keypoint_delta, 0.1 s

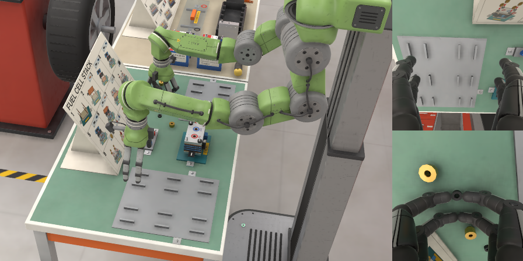R -69 1301 1618, 0 100 0, 87 0 -49, 14, tips 18 -16 131, 18 15 131, -18 7 131, -18 -7 131. L -118 1174 1144, 0 100 0, 15 0 99, 126, tips 18 74 147, 18 -74 147, -18 -74 147, -18 74 146. Base. Camera 1296, 3 67 74, 100 -5 0

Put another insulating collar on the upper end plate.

R500501500507499496493499504t500505498i500494497m500496497r500504497 L500500500t500499499i500500499m500501500r500499500 B500500500
